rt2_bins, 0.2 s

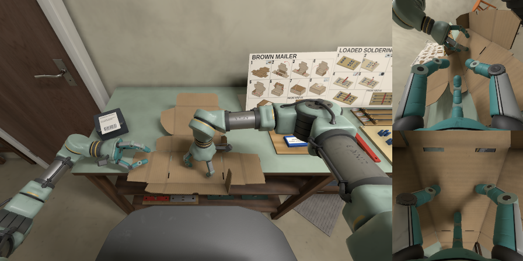R 440 -22 867, 0 0 -100, -86 51 1, 76, tips 0 -45 147, 41 23 146, -39 23 146. L 448 192 933, -1 -99 -17, -86 9 -50, 36, tips 0 26 147, 23 -13 146, -22 -13 146. Base. Head 0 49. Camera 102 2 1460, 66 0 -75, 0 -100 0

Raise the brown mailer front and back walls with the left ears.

0 128 128 128 128 128 128 126 128 128 128 127 128 128 128 128 128 128 128 128 128 128 128 190 128 128 128 128 128 128 128 128 128 128 128 128 128 128
